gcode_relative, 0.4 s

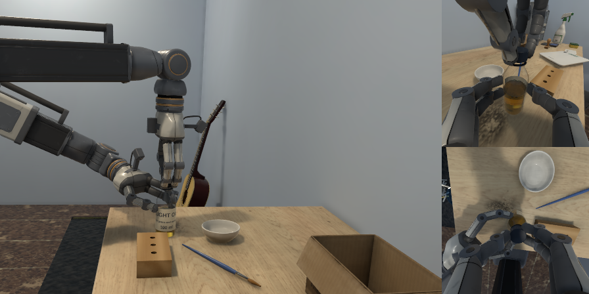R 629 52 127, 0 0 -100, 21 -98 0, 16, tips 0 -15 144, 12 18 146, -12 19 146. L 621 59 67, 58 -77 -26, -80 -60 1, 34, tips 0 25 145, 12 -26 146, -12 -25 147. Camera 562 -820 350, 20 97 -17, 98 -19 6

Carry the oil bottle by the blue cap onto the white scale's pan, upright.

T1 G91 G1 X-0.2 Y0.1 Z3.2 A-0.1 B0.0 C4.3 S1.9
T1 M100 (thumb) 0.0 -7.3 5.8
T1 M100 (index) 0.0 5.6 3.2
T1 M100 (middle) 0.0 5.4 3.8
T2 G91 G1 X-2.2 Y3.4 Z1.5 A0.0 B0.0 C0.0 S40.3
T2 M100 (thumb) 0.0 18.0 4.9
T2 M100 (index) 0.0 -17.7 4.6
T2 M100 (middle) 0.0 -17.6 4.4
